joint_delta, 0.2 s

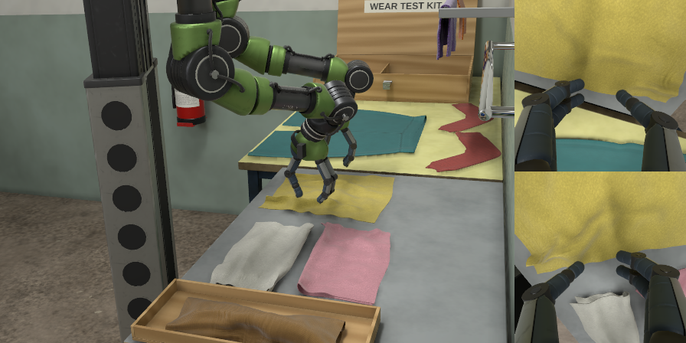R joints -32 -8 84 35 -95 61, 290 -19 849, 1 0 -100, 84 -54 1, 44, tips 0 -31 145, 12 30 146, -12 30 146. L joints -3 -1 78 -3 -114 -4, 375 209 850, 4 0 -100, -99 12 -4, 44, tips 0 31 145, 12 -30 147, -12 -30 147. Torso joints 824. Base. Camera 168 -1402 1405, 0 94 -34, 100 -2 -5

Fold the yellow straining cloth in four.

R500533459466447421501t500500500i500500500m500500500 L481526462448501416501t500501500i500499500m500500500 B500500500
